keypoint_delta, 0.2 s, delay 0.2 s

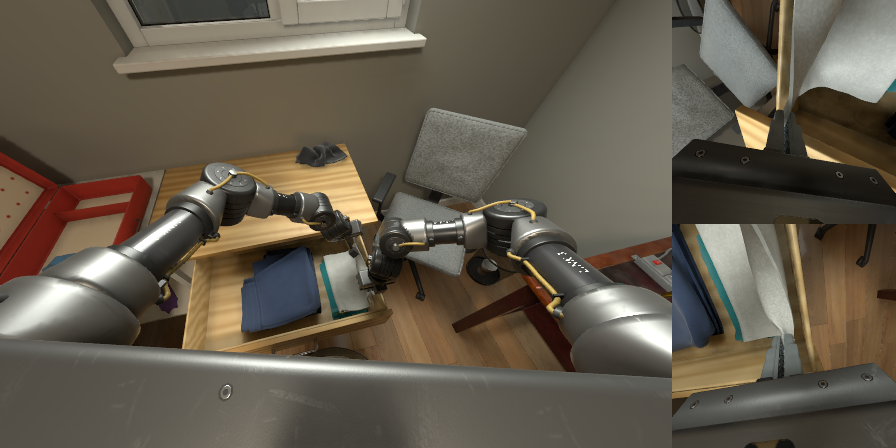R 115 738 266, -7 100 4, 97 6 23, 4. L 67 715 461, 35 85 39, -91 41 -7, 3. Base. Head 3 54. Camera 889, 0 81 58, 100 0 0

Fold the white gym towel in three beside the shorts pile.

R496515500525502505516498503 L510512500496501504504497504 B500500500 E499500
